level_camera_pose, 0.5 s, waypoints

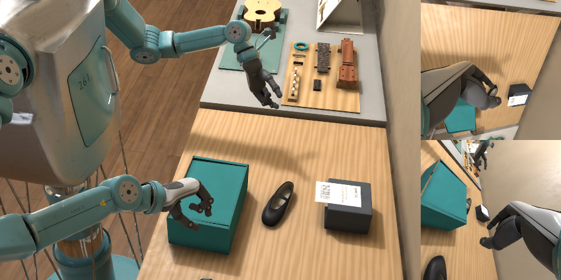R -20 821 770, 47 88 -3, 66 -32 68, 15, tips 15 24 124, 15 63 126, 7 43 74. L 185 823 1220, 55 21 -81, 12 -98 -17, 16, tips 15 -25 124, 15 -68 125, 7 -44 74. Base. Camera 1801, 0 62 78, 100 0 0
R495705443547588497566468568015t500500500i500500500m500500500 L546706555555521419512402483016t500500500i500500500m500500500 B500500500

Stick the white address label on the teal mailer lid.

R495711442546589497566468568003t500509500i501494500m500500499 L546712555555521419512402483016t500499500
